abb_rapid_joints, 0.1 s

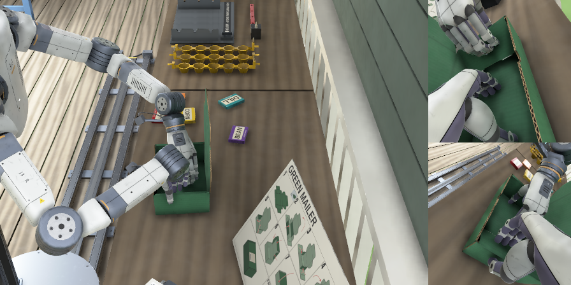R joints 34 43 -42 96 80 -72 -52, 495 -180 59, 1 -2 -100, 12 99 -2, 28, tips 16 25 122, 20 66 123, 4 70 122, -12 76 122, -27 78 109. L joints 57 19 -79 76 81 -49 -36, 534 -39 16, 1 -1 -100, -13 99 -1, 82, tips 14 5 124, 20 -93 125, 4 -91 124, -13 -94 122, -28 -96 107. Torso joints 689. Base. Camera 409 -1395 1135, 14 79 -59, 98 -18 -1
T_ROB_R: MoveAbsJ [34.2,42.9,-42.2,95.9,80.3,-72.4,-51.7], vmax, fine, tool0;
T_ROB_R: g_MoveTo 28.1;
T_ROB_R: Set_thumb [16.1,24.9,122.0];
T_ROB_R: Set_index [20.3,66.2,123.0];
T_ROB_R: Set_middle [4.2,69.9,122.5];
T_ROB_R: Set_ring [-12.0,76.1,121.6];
T_ROB_R: Set_little [-27.4,77.9,109.4];
T_ROB_L: MoveAbsJ [57.1,19.5,-79.5,75.9,81.3,-48.7,-35.9], vmax, fine, tool0;
T_ROB_L: g_MoveTo 81.8;
T_ROB_L: Set_thumb [13.8,4.7,123.8];
T_ROB_L: Set_index [20.3,-93.3,124.9];
T_ROB_L: Set_middle [3.6,-90.9,124.0];
T_ROB_L: Set_ring [-12.8,-94.4,121.7];
T_ROB_L: Set_little [-28.1,-95.8,106.7];
Set_torso [688.7];
Set_base [0.0,0.0,0.0];

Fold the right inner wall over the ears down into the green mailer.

T_ROB_R: MoveAbsJ [36.0,40.6,-45.7,93.9,75.5,-73.8,-49.6], vmax, fine, tool0;
T_ROB_R: g_MoveTo 0.0;
T_ROB_R: Set_thumb [19.2,58.9,110.3];
T_ROB_R: Set_index [19.9,54.0,119.9];
T_ROB_R: Set_middle [4.2,64.1,122.5];
T_ROB_R: Set_ring [-12.0,70.2,121.6];
T_ROB_R: Set_little [-27.3,72.0,109.4];
T_ROB_L: MoveAbsJ [56.0,18.6,-79.9,73.2,82.2,-48.7,-38.0], vmax, fine, tool0;
T_ROB_L: g_MoveTo 78.1;
T_ROB_L: Set_thumb [15.0,-0.8,124.7];
T_ROB_L: Set_index [20.7,-92.6,125.9];
T_ROB_L: Set_middle [3.7,-93.9,125.3];
T_ROB_L: Set_ring [-12.7,-95.3,121.5];
T_ROB_L: Set_little [-28.1,-96.1,106.6];
Set_torso [686.9];
